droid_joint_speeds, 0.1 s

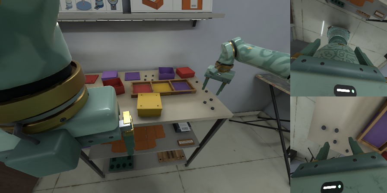R joints 113 62 -99 75 -121 112 -150, 557 -466 80, 0 1 -100, 81 59 1, 62. L joints 148 23 -89 127 164 -97 130, 281 50 228, 0 0 -100, 0 -100 0, 110. Torso joints 233. Base. Head -13 40. Camera 195 -19 416, 74 -17 -65, -22 -98 0

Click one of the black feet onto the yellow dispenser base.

[-0.27, 0.08, 0.05, -0.17, 0.05, -0.31, 0.22, 0.44, 0.00, 0.00, 0.00, 0.00, 0.00, 0.00, 0.00, 0.00, 0.000, 0.000, 0.000, 0.00, 0.00, 0.00]
